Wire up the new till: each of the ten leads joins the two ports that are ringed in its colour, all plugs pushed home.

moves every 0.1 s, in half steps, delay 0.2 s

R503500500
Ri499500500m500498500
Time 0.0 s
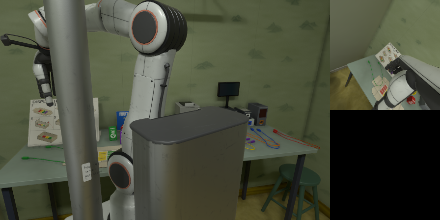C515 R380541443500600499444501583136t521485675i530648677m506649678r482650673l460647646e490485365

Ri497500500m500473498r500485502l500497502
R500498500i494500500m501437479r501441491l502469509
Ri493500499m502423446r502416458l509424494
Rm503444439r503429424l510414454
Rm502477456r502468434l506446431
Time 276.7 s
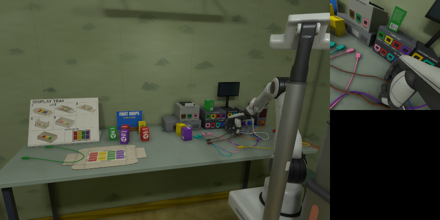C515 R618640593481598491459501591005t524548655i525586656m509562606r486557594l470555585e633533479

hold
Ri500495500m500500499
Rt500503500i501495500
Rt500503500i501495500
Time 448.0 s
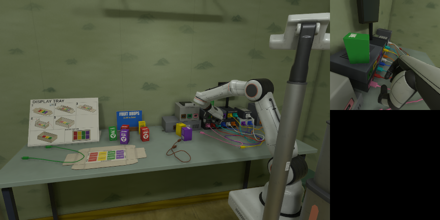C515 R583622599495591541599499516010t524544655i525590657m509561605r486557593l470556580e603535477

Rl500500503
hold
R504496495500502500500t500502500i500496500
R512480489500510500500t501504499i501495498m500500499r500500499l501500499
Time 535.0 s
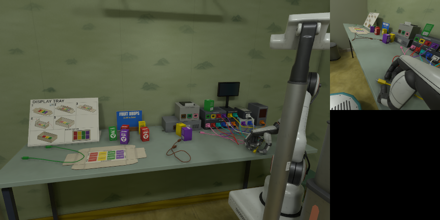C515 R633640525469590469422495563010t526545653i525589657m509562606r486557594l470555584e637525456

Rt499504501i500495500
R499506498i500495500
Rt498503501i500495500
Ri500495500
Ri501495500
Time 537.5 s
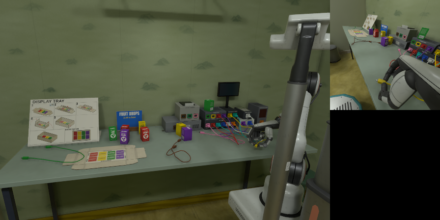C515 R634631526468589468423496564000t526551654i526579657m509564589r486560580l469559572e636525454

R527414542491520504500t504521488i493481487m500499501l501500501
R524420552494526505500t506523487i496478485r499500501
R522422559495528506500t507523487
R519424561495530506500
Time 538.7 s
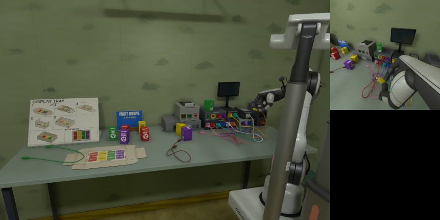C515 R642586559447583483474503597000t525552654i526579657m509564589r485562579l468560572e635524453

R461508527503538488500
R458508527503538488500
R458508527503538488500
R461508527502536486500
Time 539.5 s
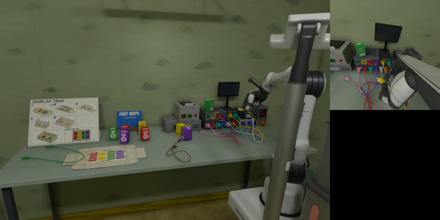C515 R626590573460591508527503596000t525552654i526579657m509564589r485562579l468560572e625523434

R464516522501534494500
R466518521500534497500
R467520520500534497500t507524487
R466522521500536497500
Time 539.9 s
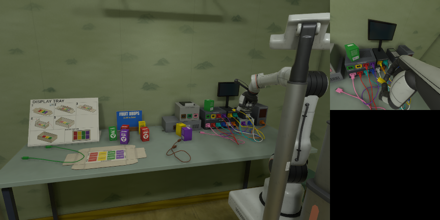C515 R620593578467593516548502587000t525552654i526579657m509564589r485562579l468560572e625523434

R465522519499536498500
R466522521499536498500
R467520523499536498500
R466522521499536498500
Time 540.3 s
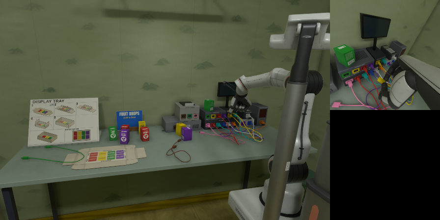C515 R612598584475594524572501569000t525551654i526579657m509564589r485562579l468560572e625523439

R466522521502536496500
R465522519505534494500
R465520517508532491500
R467520513512532489500
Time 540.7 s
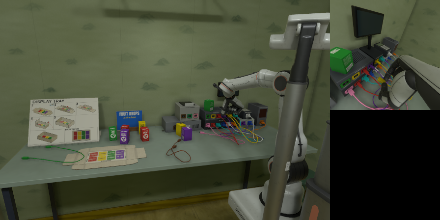C515 R605603589485594531588499547000t525551654i526579657m509564589r485562579l468560572e621524451

R468520514515530486500
R469520516515528486500
R471526522512522489500
R476534528508516494500
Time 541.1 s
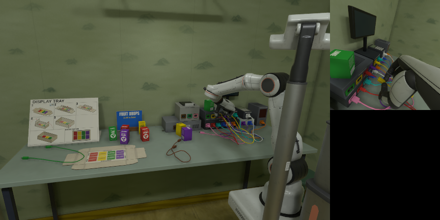C515 R598607593502591542596487525000t525551654i526579657m509564589r485562579l468560572e613527463

R486532531505510496500
R492524526
R498514517
R500504510i504478486
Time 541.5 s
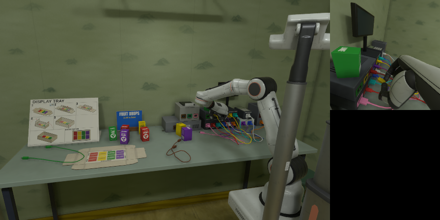C515 R594614599512588546597481513000t525551654i526579657m509564589r485562579l468560572e605533474

R501498504t506520489i504482489m500501499r500500499l500500499
R501498502t505516492i502486492m500501497r500501497l500501498
Rt505512494i502490495
Rt505511495i502491496m500500499r500501499l501500500
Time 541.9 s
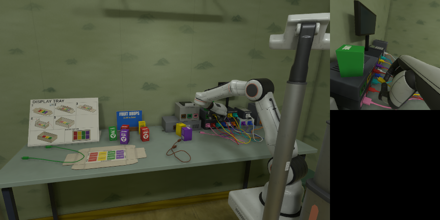C515 R593615601511588546597481513000t526551654i526579657m509564588r485561579l468560572e603535477

Rt504511495m500500502r500500501
hold
hold
hold
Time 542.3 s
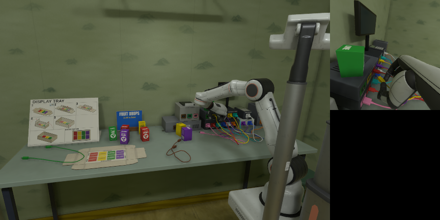C515 R593615602511588546597481513000t529551654i526579657m509565587r486562578l468560571e603535477

hold
hold
R503496498t500511495i501490494m500499501r500499501l501499501
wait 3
R501502504511500502500
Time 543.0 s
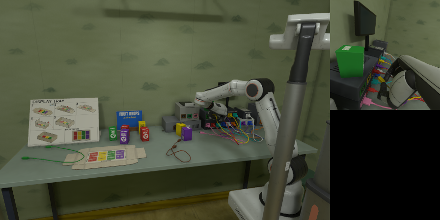C515 R594615601511588546597481513000t528551654i526579657m509564589r486561579l469559572e603535477

R502504509522502503500
R500506510528502504500t501512494i502489494
R500504510526500505500t501511495i502490495
R500500513517500502500
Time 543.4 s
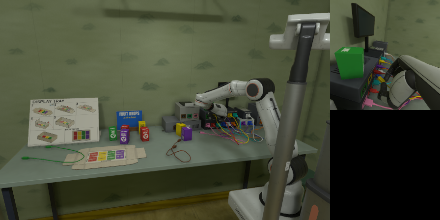C515 R594615603510584553598481511000t528551654i526579657m509564589r486561579l469559572e604535476

R499498516
R498498514
R500498510
R500496510
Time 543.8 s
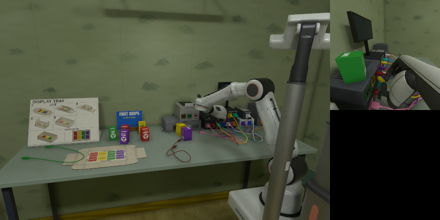C515 R593615606509577563598481509000t528551654i526579657m509564589r486561579l469559572e603535477

R500498510
hold
R500496503t501512494i502488494
Rt501515493i503486492
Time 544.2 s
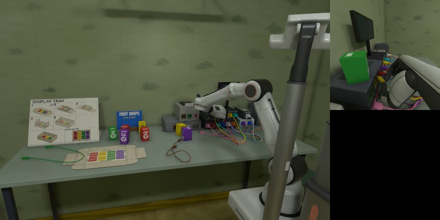C515 R593616609509578562598481508000t528551654i526579657m509564589r486561579l469559572e602536479

R501498502t501517491i503484490
R501498502t501520490i504481489
Rt502522488i505479487
Rt502524487i505477485
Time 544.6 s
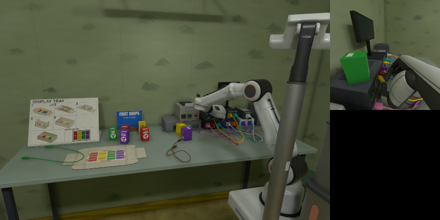C515 R592616610509577563598481508000t528551654i526579657m509564589r486561579l469559572e602536479

hold
hold
R498498504498502501500
R496498505500506503500
R498498507500506500500
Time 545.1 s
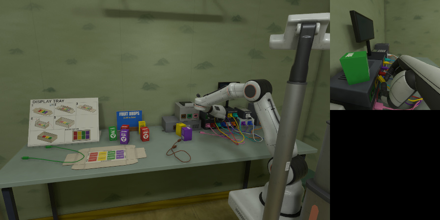C515 R592616610509577563598482508000t528552654i526580657m509564589r486561579l469559572e602536479

R498496507500504500500t500524487i505475484
R498498507
R499496508
R498496511
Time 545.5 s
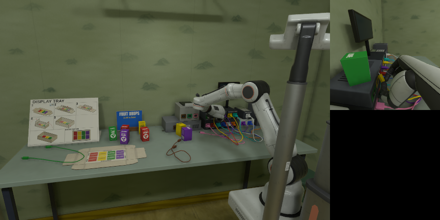C515 R592616610511577562598483504000t528553653i526579656m509564589r486561579l469559572e601538481

R498496511498500501500
hold
hold
R500494507498500504500
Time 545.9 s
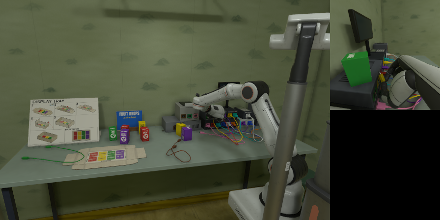C515 R592616611511577563599483503000t527553653i526578656m509564589r486561579l469559572e600539482

R500494507496502505500
R500492510499498498500
R500494510500492490500
R499498508498490491500
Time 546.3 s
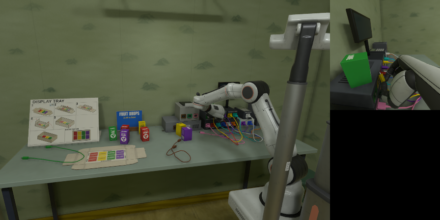C515 R592615611510577562599485502000t527554653i526578656m509564589r486561579l469559572e601539482

R500502507
R500502507496502505500
R499500506496508511500
R501498504496502505500
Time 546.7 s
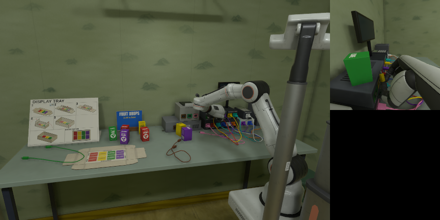C515 R592615612511577563598481506000t527553654i527577655m509564589r486561579l469559572e601538481

R501496504498494497500
R501496504499494496500
hold
hold
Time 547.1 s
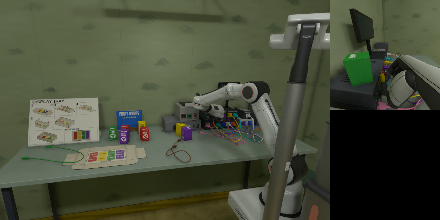C515 R592616612510578562599484505000t528553654i527576655m509564589r486561579l469559572e601539482

R501494504498502504500
R502492506498504507500
R502494506499498498500
R502496506500492490500
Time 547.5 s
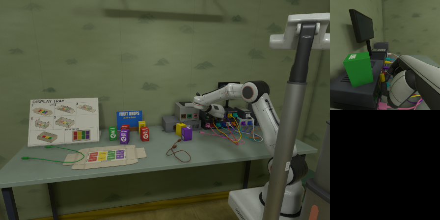C515 R592615612509577563599485504000t528553654i527576655m509564589r486561579l469559572e601539482

R501500504498492491500t500525485i504479488
R500500503498494497500
R498500504496502505500
R498500504497508510500
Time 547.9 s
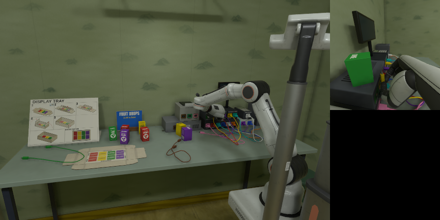C515 R592615613510577563598482507000t528554655i527574653m509564589r486561579l469559572e601538481

R501500504498502504500
R501498504498494497500
hold
hold
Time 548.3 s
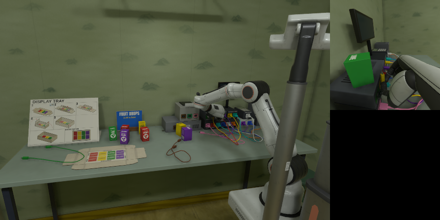C515 R592615613508577563599485505000t528554655i527573653m509564589r486561579l469559572e601539482

R500498503499498498500
hold
hold
hold
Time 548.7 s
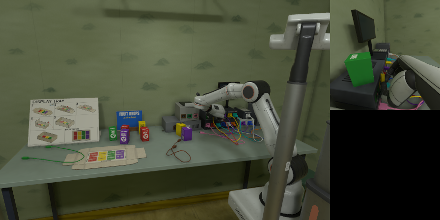C515 R592615613508577563598484507000t528554655i527573653m509564589r486561579l469559572e601538481

hold
hold
hold
hold
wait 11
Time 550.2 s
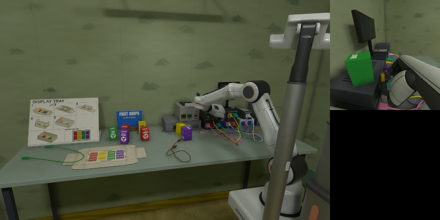C515 R591615613508577563598484507000t528554655i527573653m509564589r486561579l469559572e601538481

hold
hold
hold
hold
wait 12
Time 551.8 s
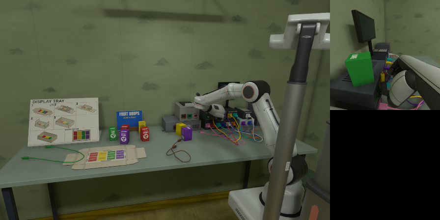C515 R591615613508577563598484507000t528554655i527573653m509564589r486561579l469559572e601538481

hold
hold
hold
hold
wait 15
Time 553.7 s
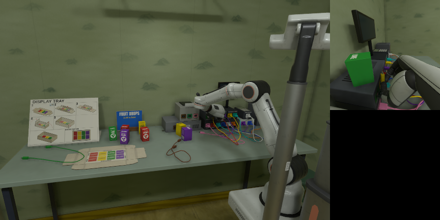C515 R591615613508577563598484507000t528554655i527573653m509564589r486561579l469559572e601538481

hold
hold
Rt500526484i504479488
hold
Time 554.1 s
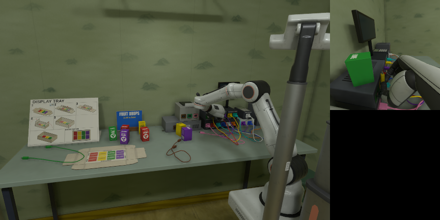C515 R591615613508577563598484507000t528554655i527573653m509564589r486561579l469559572e601538481

hold
hold
hold
hold
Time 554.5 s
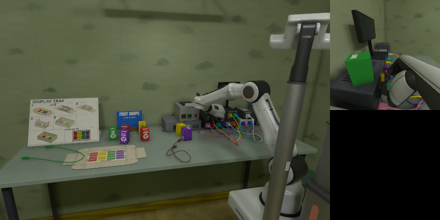C515 R591615613508577563598484507000t528554655i527573654m509564589r486561579l469559572e601538481

hold
hold
hold
hold
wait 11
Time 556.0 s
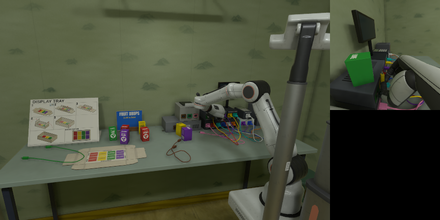C515 R591615613508577563598484507000t528554655i527573654m509564589r486561579l469559572e601538481

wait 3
R503498500
R507498482
R509498458496498501500
R498500441491490504500t501526484i505478486
R486502435483480508500
R477502437478474511500i505476484
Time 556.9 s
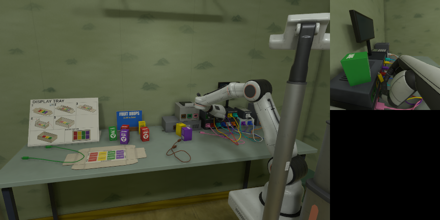C515 R592615609507578562598484508000t527556655i527573656m509564589r486561579l469559572e603536478

R475502441477474513500
R474508442477472510500
R474512442479468506500t502526484
R475518441484466502500
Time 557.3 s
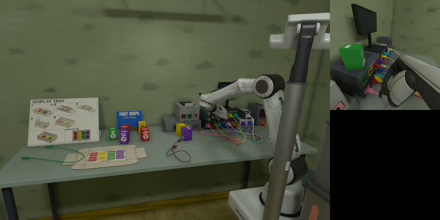C515 R587617595492585552596493526000t527556655i527573656m509564589r486561579l469559572e609529466

R478522441488466497500
R478526441489466496500t502527483i506476482
R478526441489464496500
R478526441491464494500
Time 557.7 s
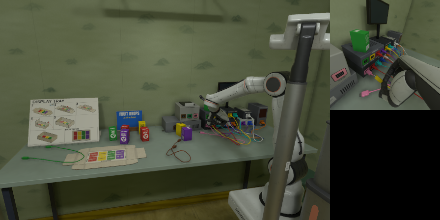C515 R580621582481591537587498549000t527556655i527573657m509564589r486561579l469559572e615525455

R479526446491466494500
R485528451492470496500
R491526459492474496500
R496522468495480496500
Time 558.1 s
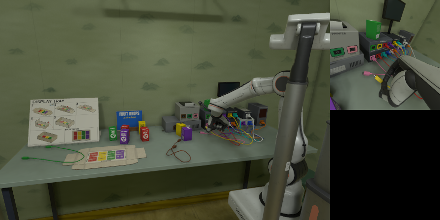C515 R575627569476594525571499570000t527556655i527573657m509564589r486561579l469559572e619523447

R497516477496486498500
R500508487t501525485i505477484
R502500496t501521488i504480487m500501498r500501498l500501499
Rt500517490i503484490m500501497r500501497l500501498
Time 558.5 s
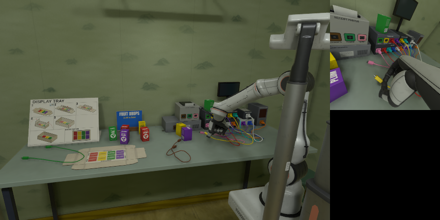C515 R573633561476595518559500581000t527556655i527573657m509564589r486561579l469559572e621523443

Rt499513493i502488493m500501498l500501499
Rr499500500
Rm500500501l501500501
hold
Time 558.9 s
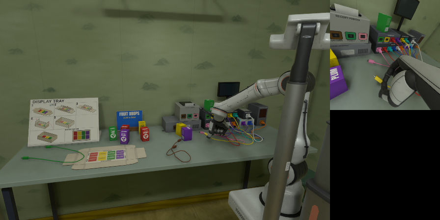C515 R573633561475595517559500581000t527556656i527573657m509565587r486562577l468560570e622523443

R501500502
Rm500499502r500500501l501499501
hold
hold
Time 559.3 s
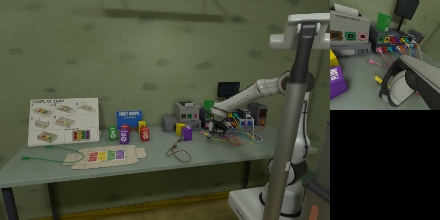C515 R573633561476595517559501581000t526556656i527573657m509565587r485562578l468560571e622523443

R502514499508502504500
R499530498516506508500
R498536497517508509500t500515492i503486492
R498528497514508509500t500514492i503487492
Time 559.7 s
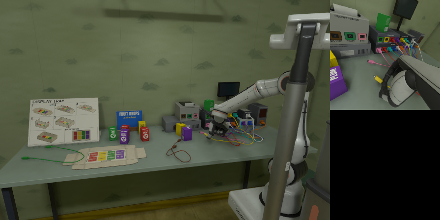C515 R573634561475595519559499580000t526556656i527573657m509564589r485561579l468559572e621523444

R500516497
hold
R502500499
hold
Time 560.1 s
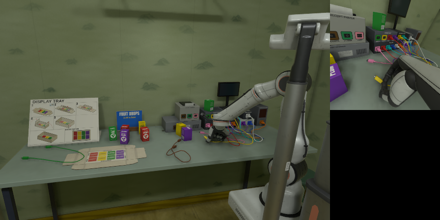C515 R573640562471591530563495577000t526556656i527573657m509564589r485561579l468559572e620523445

Rt500513493i503488493
Rt499508495i501494495m500500503r500499502l501499502
R500500500502500499500t498497498i499506498m500498510r500498506l501497508
Rt498490500i496513499m499499510r501495510l501498508
Rt499488501i498515500m499500509r500497511l501498509
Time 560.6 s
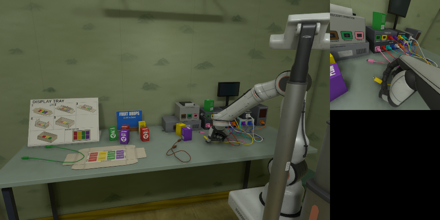C515 R573640562471591530563495577000t526556655i529574657m509564591r485561581l469559573e620523445

Rt500492500i498510501m500500508
R500500500501502502500t499495500m500499506r500500503l501499504
R497500502501510502500m500500503r500500502
R494500505500518500500m500500501
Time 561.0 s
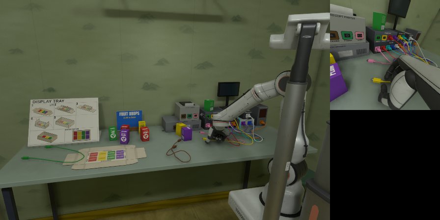C515 R573640562471591530564494577008t525546655i525588656m509562603r486557592l469556583e620523445

R493500508500514500500
R493500508t500500501
R498502504
Rt501501500
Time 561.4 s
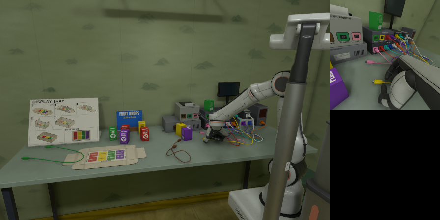C515 R571640563474591533570494571010t524544654i525589656m509562605r486557594l470555585e617524448

hold
hold
R498500504500484500500t500500501
R493500508499468498500
R493500508499464498500
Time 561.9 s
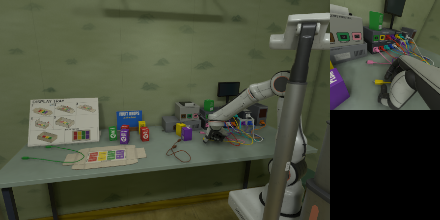C515 R571640564473591533569495572009t525545654i525589656m509562605r486557594l470555585e617524449

R494500505500466500500t499500501
R497500502501478502500t499499501
R500502500
R500504500
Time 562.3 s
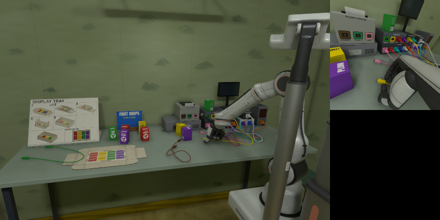C515 R569640565466591524549495587008t525546654i525589656m509562605r486557594l470555585e620523447

R500506500
hold
R502506499t499498502
hold
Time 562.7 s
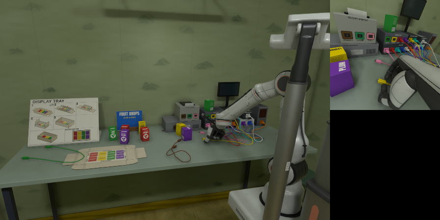C515 R569640565465591524548495588008t524546654i525589656m509562605r486557594l470555585e620523447

hold
Rt499503501i500496501
R502508499
Ri500495500
Rt499502501i500494500
Rt499502501i501494500
Ri501494500
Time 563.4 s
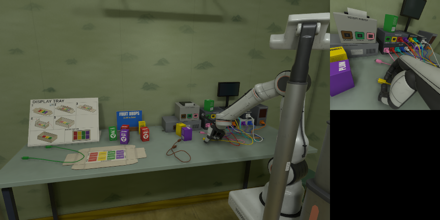C515 R568641565465591524548495588003t525549654i525585657m509562605r486557594l470555585e620523447

Rt499498500i500499499
Rt500507497i502491495m500500498r500501498l500500498
Rt501517492i503483489m500499495r500500496l501500496
Rt502524488i505477485r500500496l501501496
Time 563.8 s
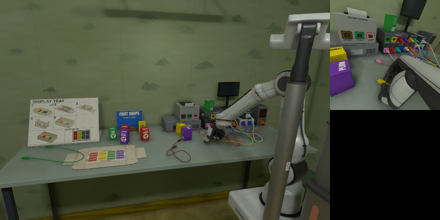C515 R569641565465591524548495588001t526549654i526580657m509562605r486557594l470555585e620523447

Rt502525488i505477485m500500495r500500496l501501496
Rm500500495r500500496l501501496
Ri505476485r500501496
Rm500500496r500501496l501501497
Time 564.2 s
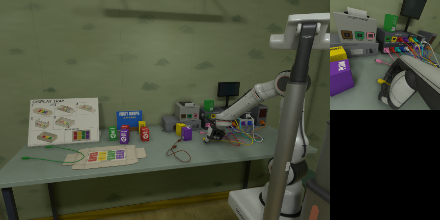C515 R569641565465591524548495588000t526550653i526579656m509561600r486557589l470556580e620523447

Rm500500496r500501496l500501497
hold
Rt502525487i505475484m500501496r499501496l500501497
hold
